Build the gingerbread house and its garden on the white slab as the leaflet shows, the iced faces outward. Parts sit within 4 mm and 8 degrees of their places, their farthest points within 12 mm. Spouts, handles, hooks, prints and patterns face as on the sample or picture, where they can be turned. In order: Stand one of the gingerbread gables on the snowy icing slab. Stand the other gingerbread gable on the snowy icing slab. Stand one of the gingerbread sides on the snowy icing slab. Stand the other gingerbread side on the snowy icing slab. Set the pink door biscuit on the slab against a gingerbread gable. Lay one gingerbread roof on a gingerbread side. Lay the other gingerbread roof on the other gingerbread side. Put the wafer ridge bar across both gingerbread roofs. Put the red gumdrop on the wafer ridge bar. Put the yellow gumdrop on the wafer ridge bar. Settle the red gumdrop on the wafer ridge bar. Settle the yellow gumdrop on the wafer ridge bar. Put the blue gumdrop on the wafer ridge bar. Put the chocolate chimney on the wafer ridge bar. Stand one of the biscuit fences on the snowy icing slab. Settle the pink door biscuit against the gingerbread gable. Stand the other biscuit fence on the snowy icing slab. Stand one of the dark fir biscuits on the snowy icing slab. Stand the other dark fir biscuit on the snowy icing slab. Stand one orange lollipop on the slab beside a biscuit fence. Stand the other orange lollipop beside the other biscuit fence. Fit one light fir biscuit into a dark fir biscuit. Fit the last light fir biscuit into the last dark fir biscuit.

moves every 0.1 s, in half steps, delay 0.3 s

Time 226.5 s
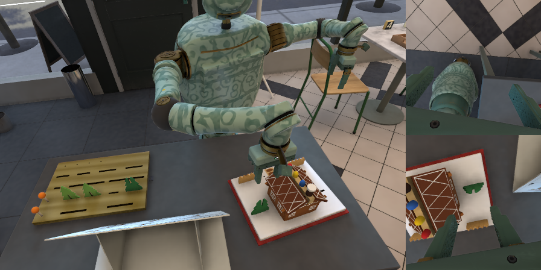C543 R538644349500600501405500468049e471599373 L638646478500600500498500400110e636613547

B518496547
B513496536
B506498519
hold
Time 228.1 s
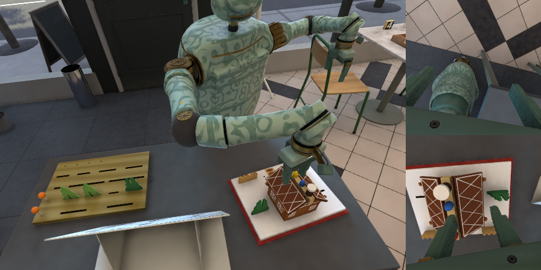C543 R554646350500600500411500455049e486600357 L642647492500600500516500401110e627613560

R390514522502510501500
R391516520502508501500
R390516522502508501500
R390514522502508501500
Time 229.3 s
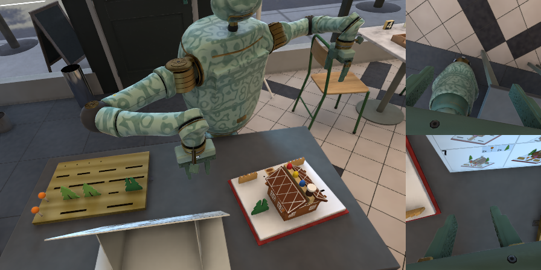C543 R484656363500600504404501473049e417604380 L642646492500600500516500401110e627613560

R388516521508506502500e454502602
R388516521507506504500e461506602
R389514524505508503500e476506595
R389514524505508503500e483506590
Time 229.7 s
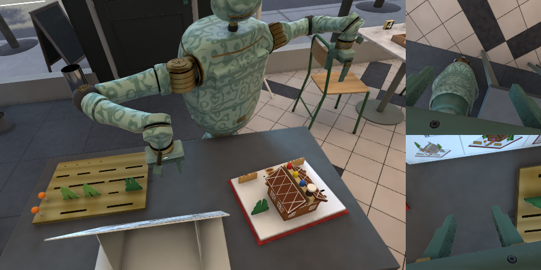C543 R461659368500600508402502478052e402603402 L642646492500600500516500401110e627613560

R390516522507506504500e488508581
R395520520507506504500e493510566
R407526520505506503500e498514553
R439532514e501520534
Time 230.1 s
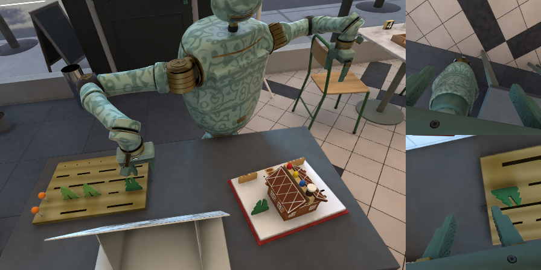C543 R437662373499599513401501484052e396605423 L642646492500600500516500401110e627614560

R472536506501502503500e502520510
R491524500e501512498
Re500504500
hold
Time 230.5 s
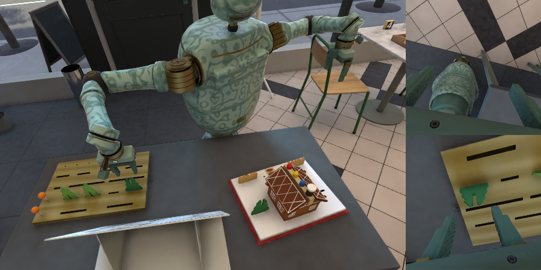C543 R421668377499599516401501487052e395608435 L642646492500600500516500401110e627613560

hold
hold
hold
R501512498
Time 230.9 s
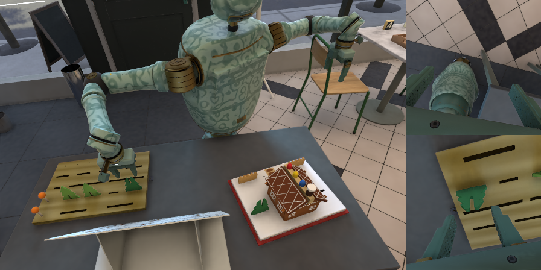C543 R421670377498599516401500487052e395610435 L642646492500600500516500401110e627613560

R501524498
R501532498
R498536499e502524501
R499534502e504524497
R499528502e502516501
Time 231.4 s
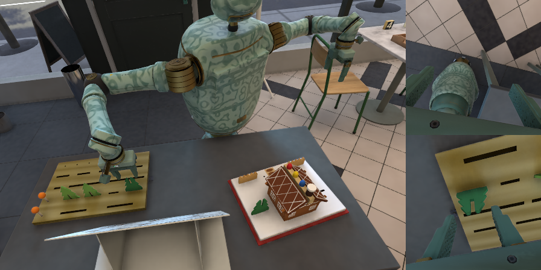C543 R421673376498599516401500487052e395611434 L642646492500600500516500401110e627613560

R500516500e502512501
Re501504498
hold
R499498502500500500485
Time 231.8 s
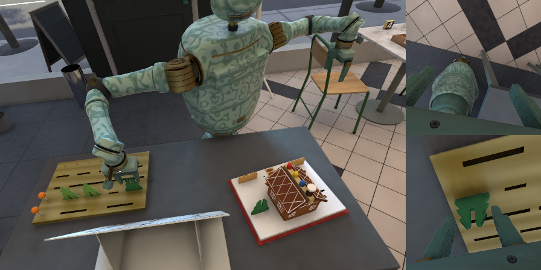C543 R421680376498599516401500487052e396615434 L642646492500600500516500401110e627613560

hold
R500500500
hold
hold
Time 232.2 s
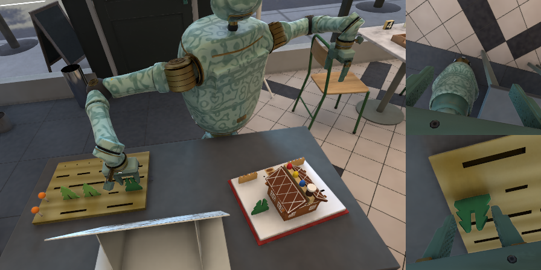C543 R421681376498599516401500487052e396615434 L642646492500600500516500401110e627613560

hold
hold
hold
R500482500
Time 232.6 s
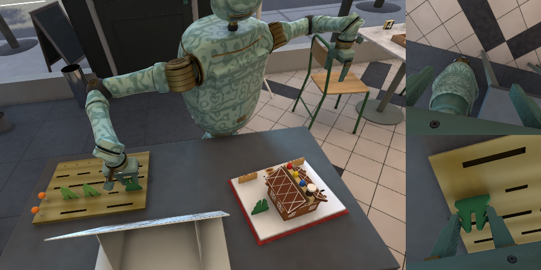C543 R421681376498599516401500487038e396615434 L642646492500600500516500401110e627613560

R500466500
R504452500501496498500e497478501
R513448497499492497500e498480499
R535464493497482496500e500486482
R557484489497470496500e501500467
